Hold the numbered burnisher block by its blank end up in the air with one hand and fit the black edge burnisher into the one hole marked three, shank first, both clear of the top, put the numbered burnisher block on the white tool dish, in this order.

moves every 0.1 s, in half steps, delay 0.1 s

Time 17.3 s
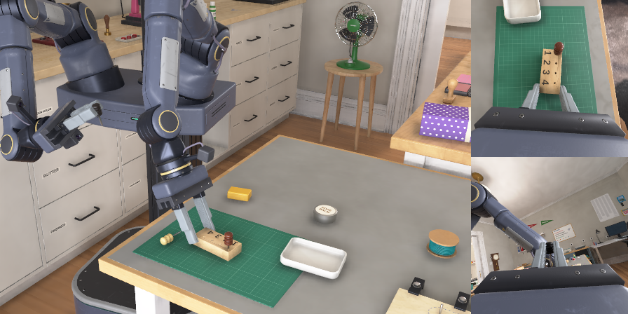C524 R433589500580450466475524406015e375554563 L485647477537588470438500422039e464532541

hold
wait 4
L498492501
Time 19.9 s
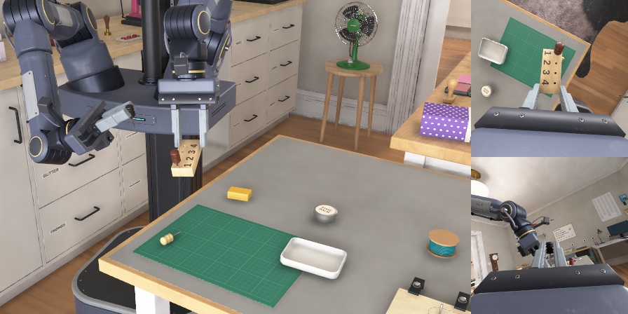C524 R453587494580450467476524406015e384557562 L479605495502596474402508519039e500505571

R557492485e533516499 L492466519501530502500
R532496492e520512499 L493476513501520502500
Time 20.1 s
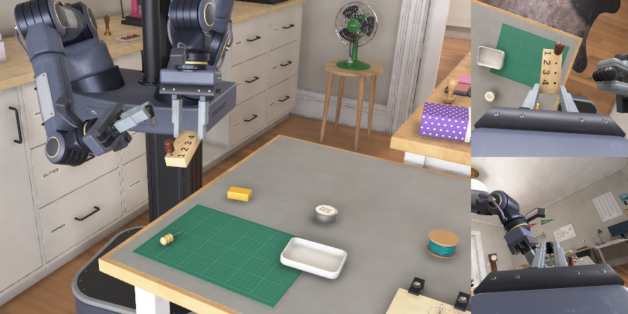C524 R461586492580450466475524406015e390559561 L478602497498597474405506531039e502504575

R519496498e516506500 L495484509501512502500
L497492505500506500500
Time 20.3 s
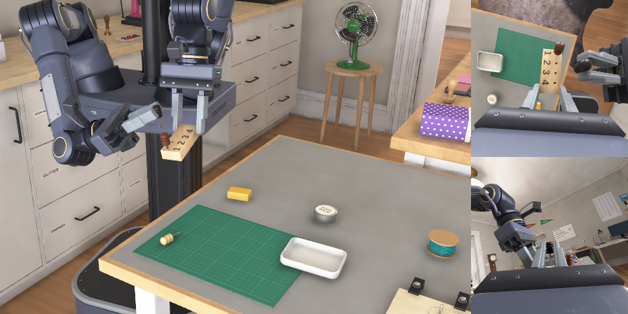C524 R464586491579450466475524406015e392561561 L478600498496597475407506537039e504504577

hold
L500498503
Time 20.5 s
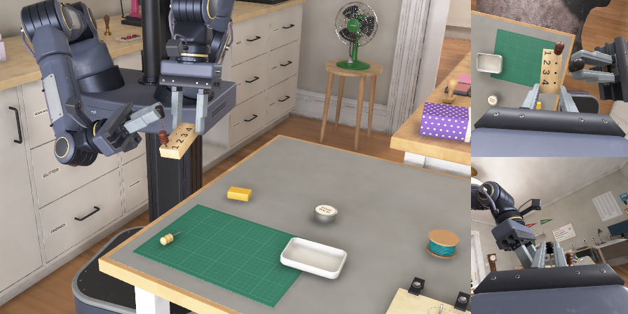C524 R465586491580450466475524406015e394561561 L477599499496597475408506538039e504503577

hold
hold
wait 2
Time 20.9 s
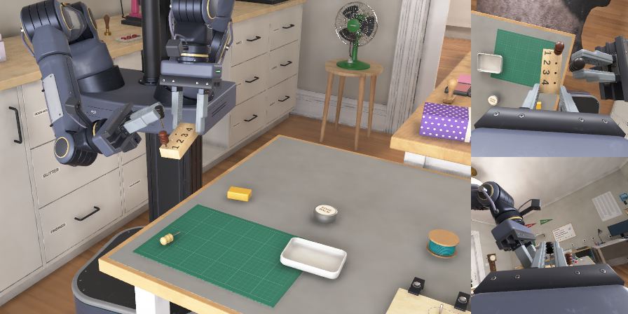C524 R465586491580450466475524406015e393561561 L477599499496597475408506538039e504503577

R497496503
hold
hold
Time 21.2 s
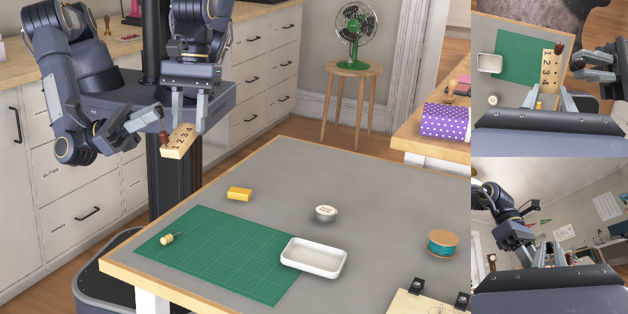C524 R465586491579450466475524406015e393561561 L477599499496597475408506538039e504503577

hold
R504500502
R508500501
